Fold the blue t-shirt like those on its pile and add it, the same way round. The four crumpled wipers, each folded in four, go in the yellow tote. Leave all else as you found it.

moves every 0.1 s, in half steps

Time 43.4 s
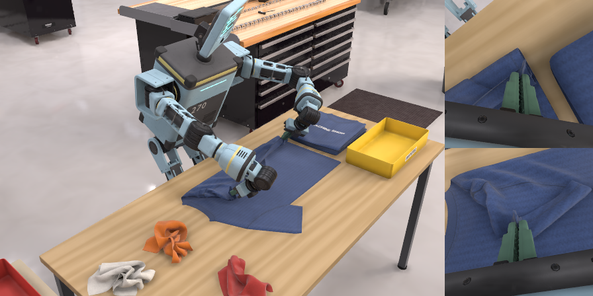C531 R504780627445567550567500574003e471719637 L568780740452577543588545516003e590722791

hold
hold
R501500498 L500500500
R501500498500500500527 L500500500500500500527
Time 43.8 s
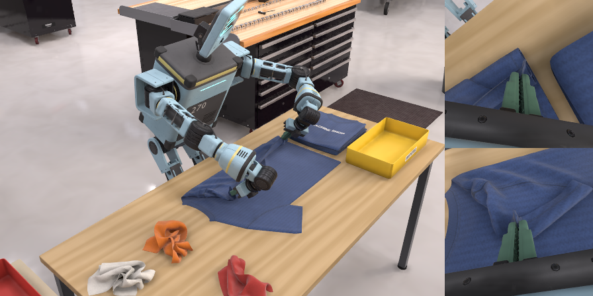C531 R504780627445567550567500574003e471718637 L568780740453577543588545516003e590722791

hold
hold
hold
hold
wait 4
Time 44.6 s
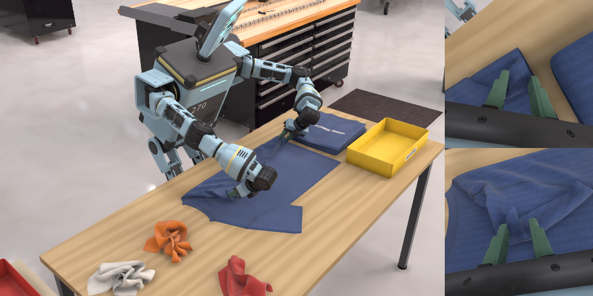C531 R504780627445567550567500574030e471719637 L568780740453577543588545516030e590722791

R500498500497500495540 L501498498497500497540
R500492500491500489540 L503490497492500491540
R500472500486500482540 L503472497488500487540
R500456500482500478540 L503456497485500484540e506466527
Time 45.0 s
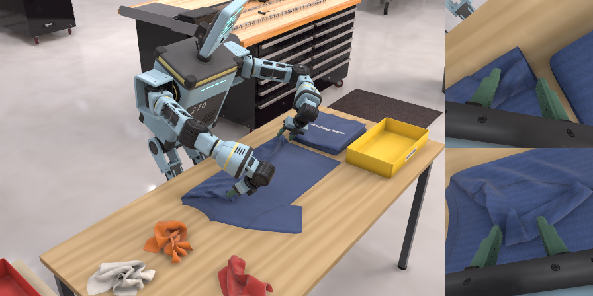C531 R504778627450574545567500574060e465713632 L568778740457581539590541513061e590720793

R497452503480502477540 L504454495485498481540e506462527
R495456506481502476536 L500456494483498480534
R487456512481500476500 L492456491483498480500
R479450521479500476500 L485452487483496480500
